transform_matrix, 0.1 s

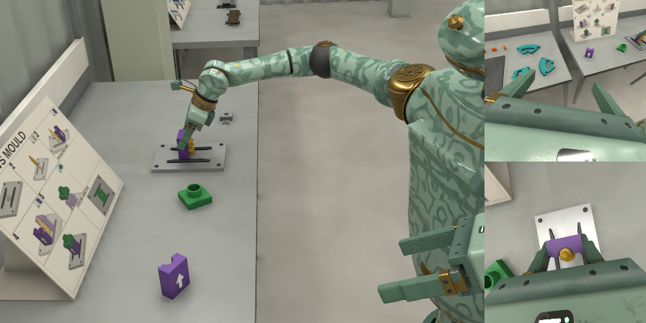R 542 -634 925, 48 -14 -87, -29 -96 -1, 56. L 402 267 1192, 71 -50 -50, -65 -73 -20, 110. Base. Camera 704 713 1664, -20 -83 -52, -96 26 -5
right matrix: 0.828 -0.287 0.482 0.542 -0.252 -0.958 -0.138 -0.634 0.501 -0.007 -0.865 0.925; gripper: 0.056
left matrix: 0.268 -0.649 0.712 0.402 -0.463 -0.735 -0.496 0.267 0.845 -0.196 -0.498 1.192; gripper: 0.110
base: 0.000 0.000 0.000

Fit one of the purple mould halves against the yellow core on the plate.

right matrix: 0.828 -0.287 0.481 0.541 -0.251 -0.958 -0.138 -0.634 0.500 -0.007 -0.866 0.924; gripper: 0.045
left matrix: 0.269 -0.649 0.712 0.402 -0.462 -0.735 -0.496 0.267 0.845 -0.196 -0.498 1.192
